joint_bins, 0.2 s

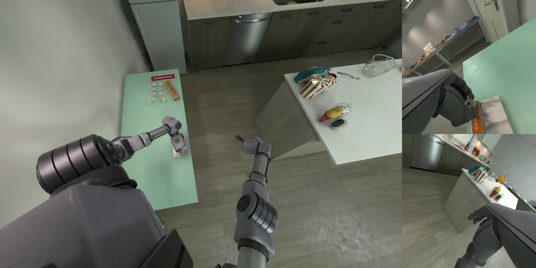R joints 47 -23 17 139 35 -141, 617 90 208, 0 0 -100, 100 0 0, 96, tips 15 -12 123, 26 105 124, 5 106 125, -16 106 122, -40 102 103. L joints -12 30 81 66 -85 -116, 235 384 107, 0 0 -100, 23 97 0, 16, tips 17 -31 124, 22 -62 125, 5 -62 125, -12 -43 56, -28 -40 51. Torso joints 790. Base. Camera 195 48 1030, 24 33 -91, 81 -59 0

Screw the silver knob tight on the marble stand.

128 128 128 128 128 128 255 128 128 128 128 128 128 128 128 128 128 128 128 128 128 128 130 126 127 124 124 126 4 127 129 128 128 128 128 128 128 128 128 128 128 128 128 128 128 128 128 128
